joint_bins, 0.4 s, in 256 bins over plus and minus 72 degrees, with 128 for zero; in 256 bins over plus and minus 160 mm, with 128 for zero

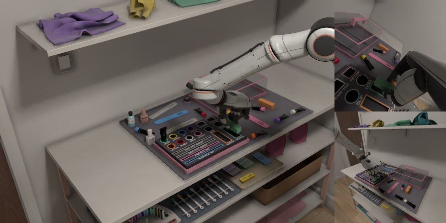R joints -6 40 87 -71 97 109, 628 -111 91, -1 -17 -98, -40 -90 17, 8, tips 21 45 176, 22 85 178, 9 64 89, -14 61 80, -31 60 72. Torso joints 504. Base. Camera 180 1092 931, 45 -72 -52, -86 -51 -5

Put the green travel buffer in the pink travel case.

128 130 129 129 125 130 0 128 128 128 128 128 128 128 128 128 128 128 128 128 128 128 128 128 128 128
